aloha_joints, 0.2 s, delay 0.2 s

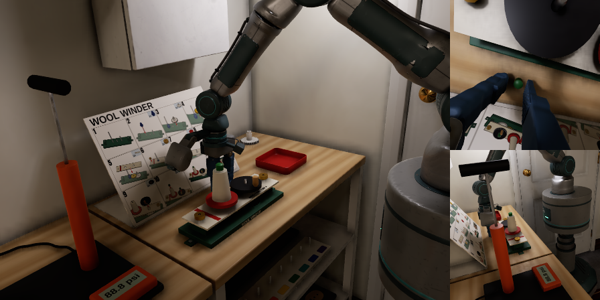R joints -22 46 97 3 36 16, 569 226 24, 0 4 -100, -5 100 4, 32. Torso joints 150. Base. Camera -129 870 517, 66 -65 -37, -71 -70 -6
[-0.383, 0.803, 1.690, 0.061, 0.630, 0.287, 0.36, 0.150, 0.000, 0.000, 0.000]

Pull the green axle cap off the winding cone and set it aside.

[-0.405, 0.670, 1.709, 0.053, 0.744, 0.320, 0.36, 0.150, 0.000, 0.000, 0.000]
